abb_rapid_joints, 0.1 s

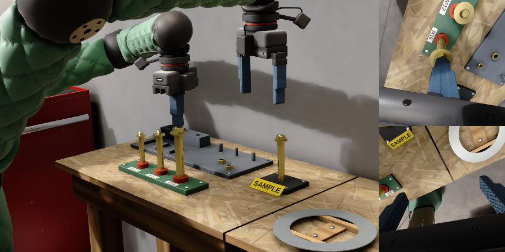R joints -13 127 27 111 127 -86 33, 619 -417 249, 0 0 -100, 0 -100 0, 110. L joints 101 13 -77 110 105 -100 -143, 554 -161 147, 0 0 -100, 89 46 0, 0. Torso joints 510. Camera -20 -1440 506, 41 87 -26, 90 -44 -5
T_ROB_R: MoveAbsJ [-12.8,127.2,27.2,111.2,127.3,-86.0,33.1], vmax, fine, tool0;
T_ROB_R: g_MoveTo 110.0;
T_ROB_L: MoveAbsJ [101.1,13.3,-77.1,110.3,105.1,-100.2,-142.8], vmax, fine, tool0;
T_ROB_L: g_MoveTo 0.0;
Set_torso [510.2];

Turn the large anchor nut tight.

T_ROB_R: MoveAbsJ [-12.7,127.3,27.3,111.0,127.4,-86.2,33.1], vmax, fine, tool0;
T_ROB_L: MoveAbsJ [100.8,13.2,-77.3,110.3,105.0,-100.2,-142.7], vmax, fine, tool0;
T_ROB_L: g_MoveTo 0.1;
Set_torso [508.6];
